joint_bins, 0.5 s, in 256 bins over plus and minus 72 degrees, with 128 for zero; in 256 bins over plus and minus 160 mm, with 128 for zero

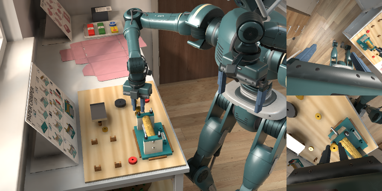R joints 80 70 -96 123 -102 79 -155, 360 -284 138, 1 1 -100, -50 87 0, 24. L joints 138 44 -107 96 -55 104 -129, 405 217 478, 0 0 -100, 0 -100 0, 110. Torso joints 415. Base. Camera 1103 657 1065, -51 -63 -58, -75 66 -4

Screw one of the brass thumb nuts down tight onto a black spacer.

127 128 127 127 126 127 128 32 128 128 128 128 128 128 128 255 128 128 128 128
